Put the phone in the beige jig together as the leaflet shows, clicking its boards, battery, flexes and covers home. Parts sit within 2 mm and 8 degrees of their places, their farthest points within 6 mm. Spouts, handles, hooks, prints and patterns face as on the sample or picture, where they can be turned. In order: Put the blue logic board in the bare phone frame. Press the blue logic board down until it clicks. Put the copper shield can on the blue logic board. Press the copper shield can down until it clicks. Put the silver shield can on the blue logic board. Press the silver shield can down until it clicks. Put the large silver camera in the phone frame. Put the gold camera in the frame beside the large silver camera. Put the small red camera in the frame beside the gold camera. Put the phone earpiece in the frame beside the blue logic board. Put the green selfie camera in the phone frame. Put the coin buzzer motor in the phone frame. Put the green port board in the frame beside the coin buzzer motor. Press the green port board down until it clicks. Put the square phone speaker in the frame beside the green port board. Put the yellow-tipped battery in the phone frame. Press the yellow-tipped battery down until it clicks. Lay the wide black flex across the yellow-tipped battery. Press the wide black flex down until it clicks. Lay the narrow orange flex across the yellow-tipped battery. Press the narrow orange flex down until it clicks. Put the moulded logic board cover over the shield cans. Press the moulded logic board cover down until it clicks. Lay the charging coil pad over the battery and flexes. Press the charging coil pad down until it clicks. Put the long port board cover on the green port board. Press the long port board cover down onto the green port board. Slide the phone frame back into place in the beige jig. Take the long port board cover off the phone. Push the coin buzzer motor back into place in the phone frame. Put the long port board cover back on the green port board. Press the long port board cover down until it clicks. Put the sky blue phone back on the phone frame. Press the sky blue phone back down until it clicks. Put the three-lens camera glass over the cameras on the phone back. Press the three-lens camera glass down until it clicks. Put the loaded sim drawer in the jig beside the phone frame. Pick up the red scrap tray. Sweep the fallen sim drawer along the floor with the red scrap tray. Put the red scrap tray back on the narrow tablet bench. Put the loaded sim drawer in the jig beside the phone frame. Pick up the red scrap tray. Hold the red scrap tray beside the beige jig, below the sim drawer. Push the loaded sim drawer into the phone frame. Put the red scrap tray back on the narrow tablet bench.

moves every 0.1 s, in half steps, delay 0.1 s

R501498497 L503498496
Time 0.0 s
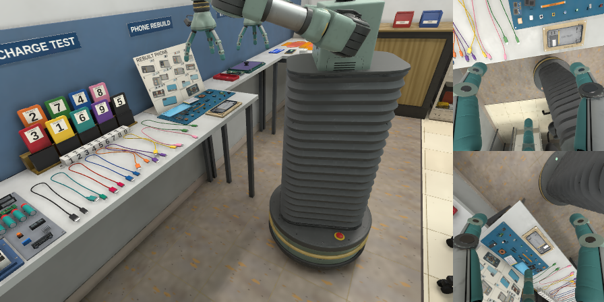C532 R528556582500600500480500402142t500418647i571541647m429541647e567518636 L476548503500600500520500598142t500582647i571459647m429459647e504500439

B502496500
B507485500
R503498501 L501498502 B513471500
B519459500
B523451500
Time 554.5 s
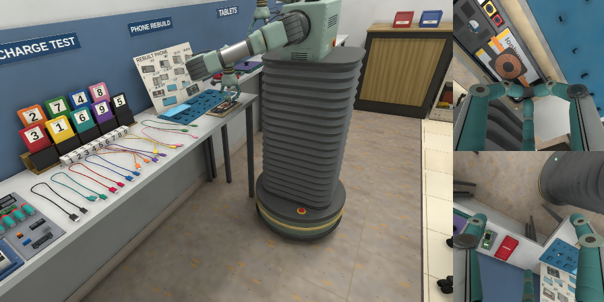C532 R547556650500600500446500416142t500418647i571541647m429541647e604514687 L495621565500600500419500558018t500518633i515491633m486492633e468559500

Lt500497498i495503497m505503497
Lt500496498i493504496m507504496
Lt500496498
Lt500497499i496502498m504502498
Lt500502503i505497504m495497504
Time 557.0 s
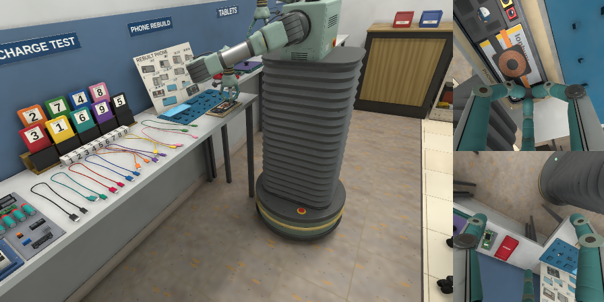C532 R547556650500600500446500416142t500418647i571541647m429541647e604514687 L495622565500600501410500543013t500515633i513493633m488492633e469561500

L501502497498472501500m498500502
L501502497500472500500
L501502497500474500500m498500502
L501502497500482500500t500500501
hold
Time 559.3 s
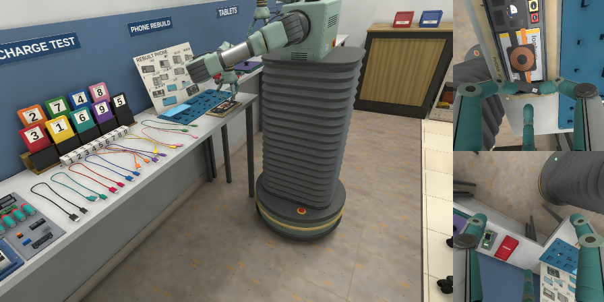C532 R547556650500600500446500416142t500418647i571541647m429541647e604514687 L495617565500600500402500518040t500528632i524486633m476486632e469561500

L521462505498500488500t500524514i521488513m479488513
L538476507495500475500t500523510i519489508m480489508
L547490511494500469500i512493502m488493502
L549498510493500467500
L539508508495500475500
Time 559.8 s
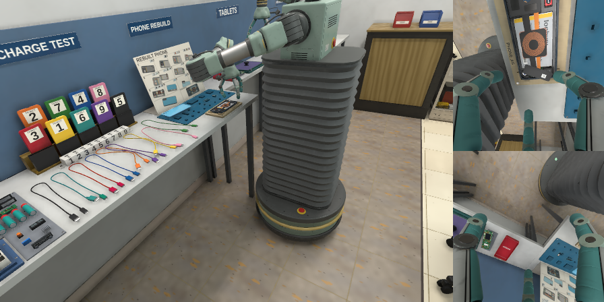C532 R547556650500600500446500416142t500418647i571541647m429541647e604514687 L502612567515599497403515518096t500555647i549472647m451472647e468560502

L525514504498500483500t500502500
L512512500500500491500t500502500
L506504499
hold
hold
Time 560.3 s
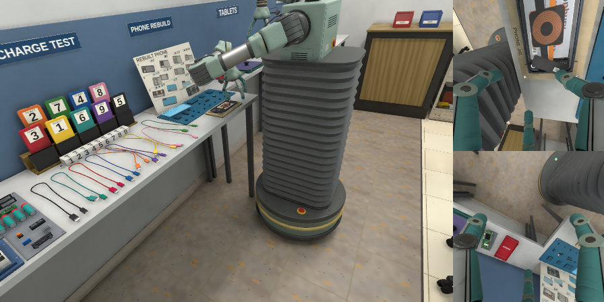C532 R547556650500600500446500416142t500418647i571541647m429541647e604514687 L506614568526597495405526518099t500558647i550471647m450472646e470565504

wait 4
L501500497
L501502497
hold
hold
L499500498
L498500496
L495500496
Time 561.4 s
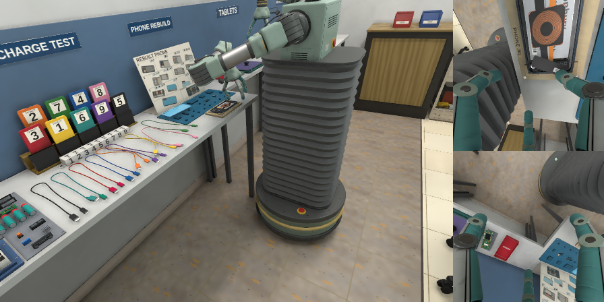C532 R547556650500600500446500416142t500418647i571541647m429541647e604514687 L506614568525597495405526518099t500558647i550471647m450472646e470565504

L494500494
L494500494
L496500493t500502500
L496500493
L496500493
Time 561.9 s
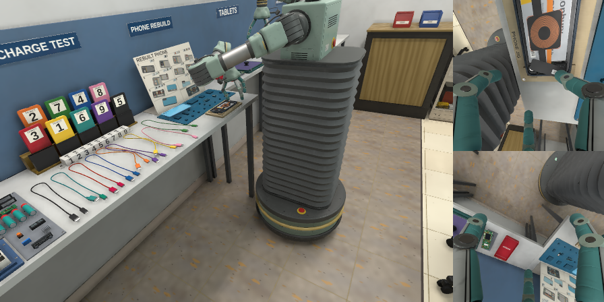C532 R547556650500600500446500416142t500418647i571541647m429541647e604514687 L505615567525597496405526518099t500557647i550471647m450471646e470564503

hold
hold
hold
L498500496
L497500495
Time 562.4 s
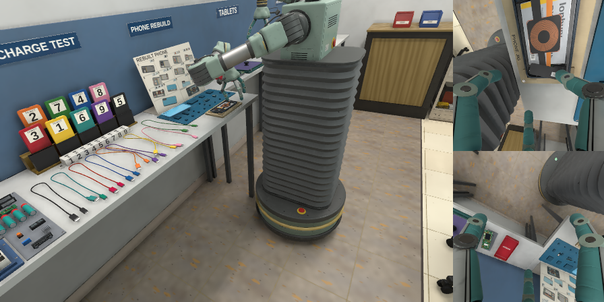C532 R547556650500600500446500416142t500418647i571541647m429541647e604514687 L504615566525597496405526518099t500558646i550471647m450471646e470564502

L496500493
L496500493
L495498491
L495498491
L497498495
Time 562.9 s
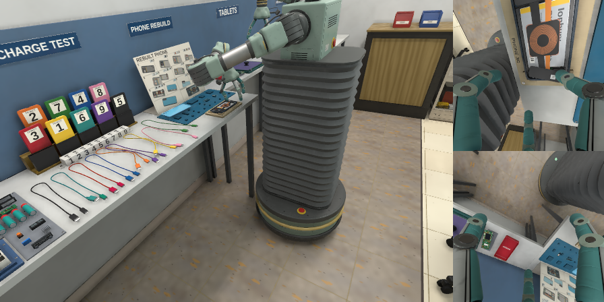C532 R547556650500600500446500416142t500418647i571541647m429541647e604514687 L503615565525597495405526518099t500558646i550471647m450471646e470564500

hold
hold
hold
Lt500499500
L501496497t500495500i497502500m504502500
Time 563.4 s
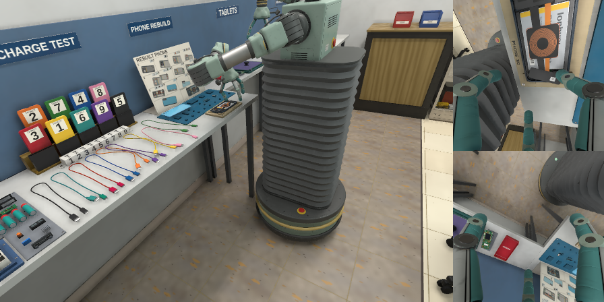C532 R547556650500600500446500416142t500418647i571541647m429541647e604514687 L503615565526597495405526518100t500559647i550471647m450471646e470564500

L501484497501502502500t500487500i490506500m511506500
L501472497502506504500i490506500
L502474499507518508500t500492500i496502500m505502500
L502486499513532511500i496502500m503502500
L502496499517544514500t500498500i495503500m505503500
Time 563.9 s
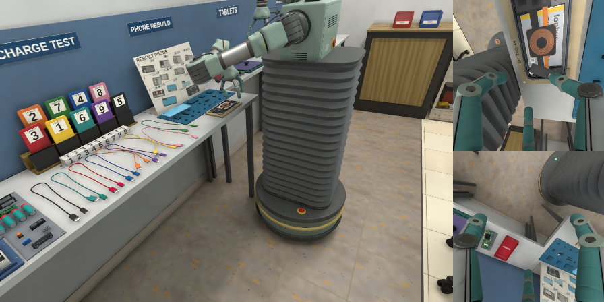C532 R547556650500600500446500416142t500418647i571541647m429541647e604514687 L503612565523597496405524522078t500546647i541476647m459477646e469561500

L502500499520552516500t500499500i498501500m501501500
L500500500524554514500t500496500i496502500m504502500
L499502498526556513500t500501500i501500500m499499500
L498502496526554511500t500501500
L501502497527554508500i501499500
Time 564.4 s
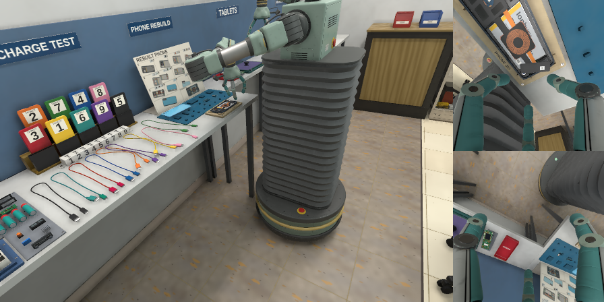C532 R547556650500600500446500416142t500418647i571541647m429541647e604514687 L502612565512599506421506560071t500543647i538478647m463478647e468558497

L501500497525548504500
L499500498522542502500
L499500498516532500500
L499500498512522500500
L502506499507512501500
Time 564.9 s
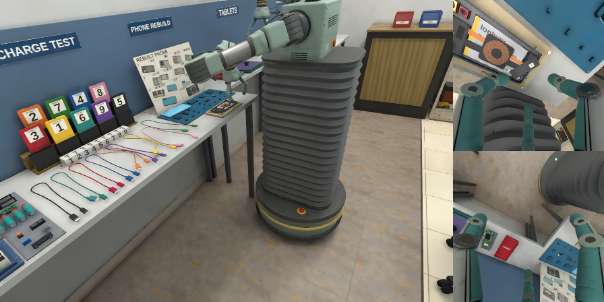C532 R547556650500600500446500416142t500418647i571541647m429541647e604514687 L502612565512597519446491584073t500545647i539477647m461477647e469558489

L502512499
L502516499
L501514497
hold
hold
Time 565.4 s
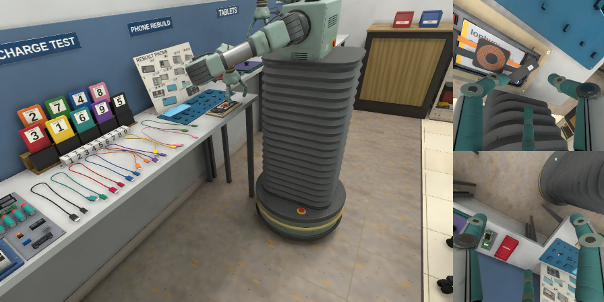C532 R547556650500600500446500416142t500418647i571541647m429541647e604514687 L502615566514597522453487587073t500545647i539477647m461477647e470559487

L502498499
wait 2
L501498502
L500500504
L502500508
L506498506
L508498507
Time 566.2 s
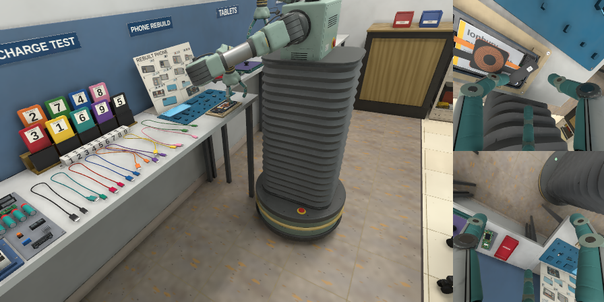C532 R547556650500600500446500416142t500418647i571541647m429541647e604514687 L502616566514597522453487587074t500545647i539477647m461477647e470560487

L508498507
L508498507
L507498505
hold
L503498501i500501500
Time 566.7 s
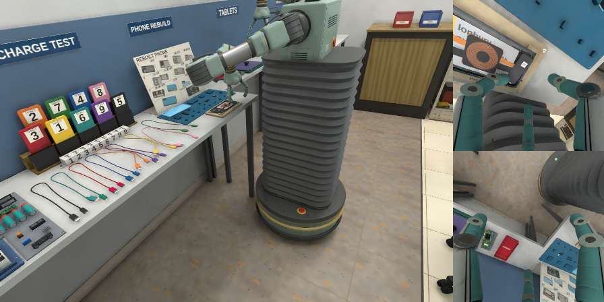C532 R547556650500600500446500416142t500418647i571541647m429541647e604514687 L503616568514597522453487587074t500545647i539477647m461477647e470561490

hold
hold
L503498501
hold
L504498503
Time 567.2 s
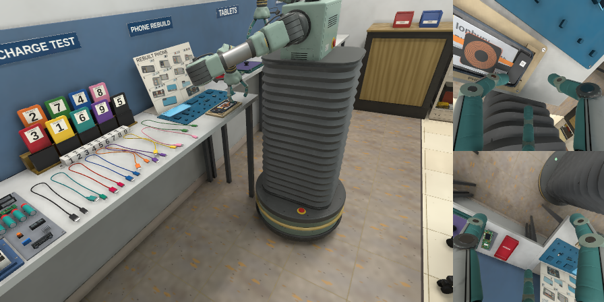C532 R547556650500600500446500416142t500418647i571541647m429541647e604514687 L503616568514597522453487587074t500545647i539477647m461477647e470561490

hold
hold
hold
hold
L502490499
L501480497
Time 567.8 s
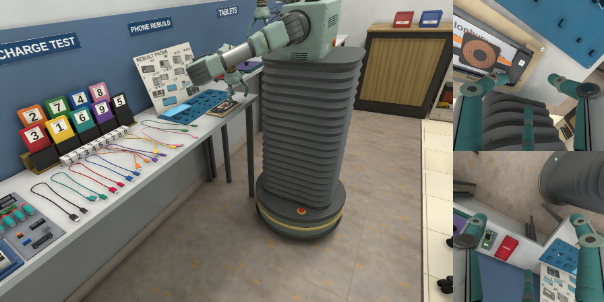C532 R547556650500600500446500416142t500418647i571541647m429541647e604514687 L503616569514597522453487587074t500545647i540477647m461477647e470561491

L501472497
L500472496
L501480497
hold
hold
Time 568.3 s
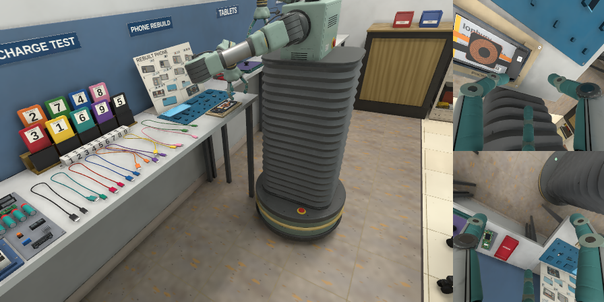C532 R547556650500600500446500416142t500418647i571541647m429541647e604514687 L503611569513597522453487587074t500545647i539478647m461477647e469558491

hold
L496504497496500502500t500496496i496502496m503502496
L490510494491500505500t500491492i489506487m510506487
L482520492485500510500t500488488i489506487m511506487
L476526490480500513500t500488490i491505491m510506491
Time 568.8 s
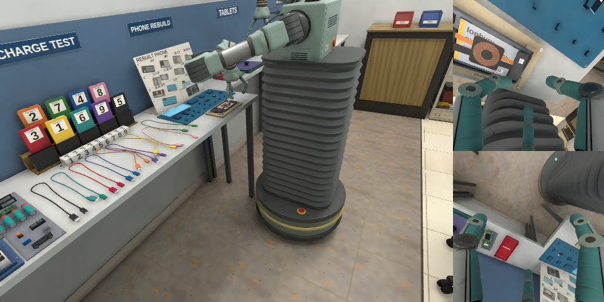C532 R547556650500600500446500416142t500418647i571541647m429541647e604514687 L502613568512598518453489588057t500538641i531482639m469482639e469558492

L474530489478500514500t500491494i491505496m509506496
L474528489478500514500i491505499m509505499
L479522491482500512500t500497499i489506499m511506499
L484516493487500509500t500496500i491505500m509505500
Lt500495500i495503500m504503500
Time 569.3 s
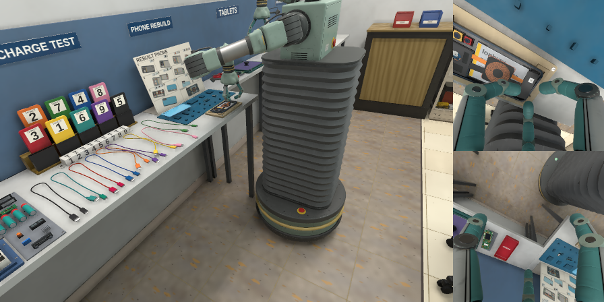C532 R547556650500600500446500416142t500418647i571541647m429541647e604514687 L496619566502600502454499589028t500527633i517490633m483490633e467556499

L498502496496500502500t500493500i497502500m503502500
Lt500499499i498501499m501501499
Lt500498498i495503497m505503497
Lt500495500i499500500m501500500
L502500499t500495501m500500501
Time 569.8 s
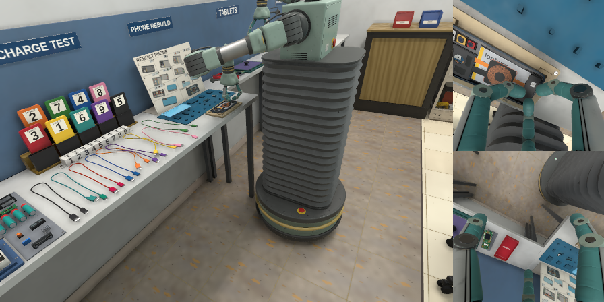C532 R547556650500600500446500416142t500418647i571541647m429541647e604514687 L495620565500600500454500589016t500521632i511493631m488493631e467555501

L502506499t500495501
L502512499t500499499i499501499m501501499
L502510499t500498500i501500500m499500500
hold
L501500497m499499501
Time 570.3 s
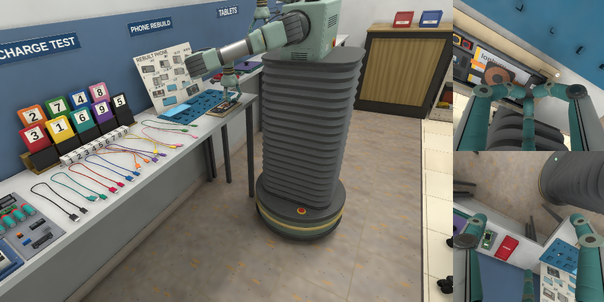C532 R547556650500600500446500416142t500418647i571541647m429541647e604514687 L495622565500600500454500589013t500516632i512493632m488493632e467557501

hold
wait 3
L502500499
hold
hold
L501500497500506500500m500500501
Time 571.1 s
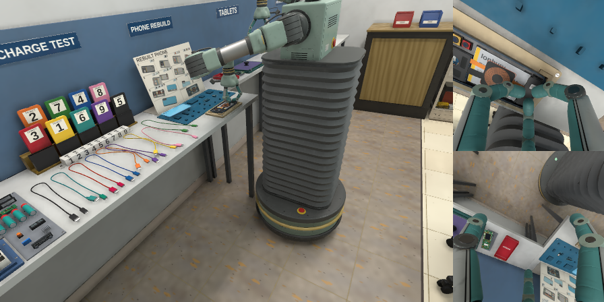C532 R547556650500600500446500416142t500418647i571541647m429541647e604514687 L495622565500600500454500589013t500514632i513493632m488493632e467557501

L501500497500512500500
L501500497500516500500i500500501
L501500497500516500500
L501500497500512500500
hold
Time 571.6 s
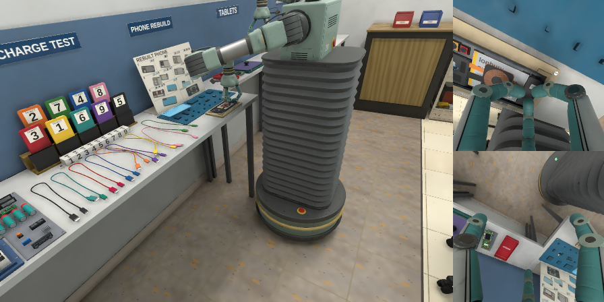C532 R547556650500600500446500416142t500418647i571541647m429541647e604514687 L495622565500600500461500592013t500514632i513493633m488493633e467556501

hold
hold
L502492499t500510500i508495500m492495500
L502484499t500518500i515491500m485491500
L502474499t500515501i513492500
